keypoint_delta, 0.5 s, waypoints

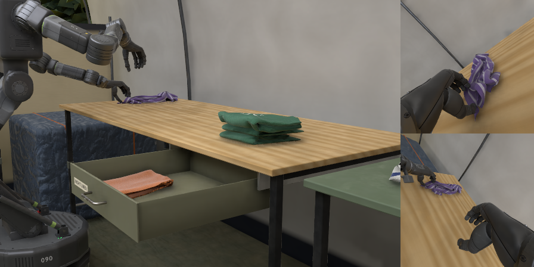R -317 72 2161, 8 98 15, 45 -17 88, 50, tips 15 14 124, 21 79 125, 4 80 125, -13 80 121, -28 82 109. L -421 253 2519, 37 88 30, -68 48 -56, 41, tips 15 -18 124, 21 -75 126, 4 -74 126, -12 -75 121, -28 -77 109. Base. Camera 1062, 0 18 98, 100 0 0

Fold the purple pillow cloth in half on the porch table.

R500500500502499504498501496t500500500i500500500m500499500r500500500l500500500 L513499506472507485470515508t501505501i500500500m500500500r500500500l500501500 B500500500
